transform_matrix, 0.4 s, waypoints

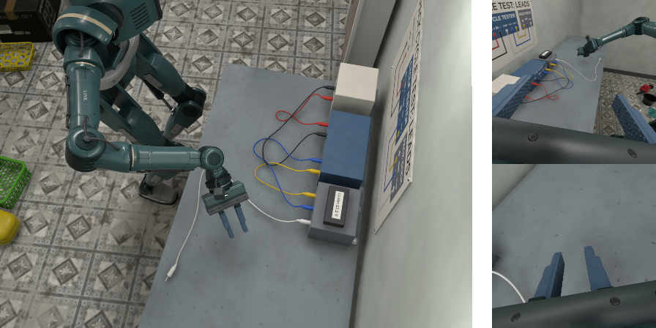R 525 -545 904, 48 -61 -63, -79 -61 -1, 29. L 372 218 1183, 26 -94 -22, -96 -22 -20, 110. Base. Camera 659 -950 2043, -12 47 -88, 97 23 -1
right matrix: 0.380 -0.789 0.484 0.525 -0.497 -0.615 -0.612 -0.545 0.780 -0.008 -0.626 0.904; gripper: 0.029
left matrix: -0.136 -0.956 0.260 0.372 -0.258 -0.220 -0.941 0.218 0.957 -0.195 -0.217 1.183; gripper: 0.110
base: 0.000 0.000 0.000

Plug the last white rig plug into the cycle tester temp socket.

right matrix: 0.141 -0.973 0.180 0.462 -0.614 -0.229 -0.756 -0.579 0.777 -0.004 -0.630 0.896
left matrix: -0.136 -0.956 0.261 0.372 -0.258 -0.220 -0.941 0.218 0.957 -0.195 -0.217 1.183
